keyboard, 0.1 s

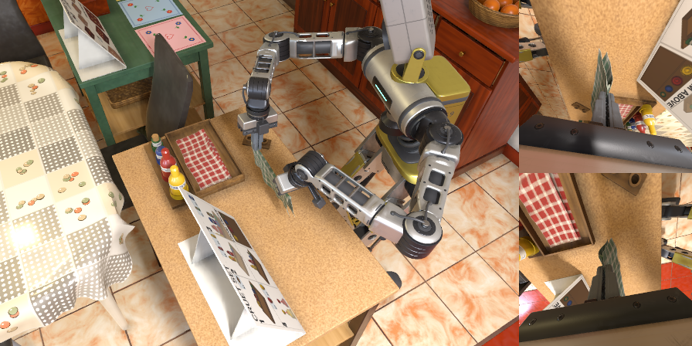R -5 1010 921, -2 99 -13, 90 8 43, 2. L 78 1009 750, -24 91 34, -90 -7 -43, 3. Base. Camera 1181, 0 78 63, 100 0 0

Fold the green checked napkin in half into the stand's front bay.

R> a21 w13 k2 j3 z2 L> a21 w13 k1 j3 z3
